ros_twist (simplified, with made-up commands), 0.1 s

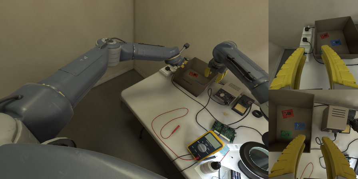R 819 -234 178, 28 -21 -94, -50 -87 5, 51. L 863 -2 203, 73 -25 -64, -39 -92 -9, 51. Camera 91 29 740, 59 24 -77, 38 -92 0

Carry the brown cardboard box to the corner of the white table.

right_twist: {linear: {x: 0.036, y: -0.007, z: -0.069}, angular: {x: 0.11, y: -0.05, z: 0.00}}
right_gripper: {position: 0.050}
left_twist: {linear: {x: 0.058, y: -0.009, z: -0.069}, angular: {x: 0.00, y: 0.00, z: 0.00}}
left_gripper: {position: 0.050}
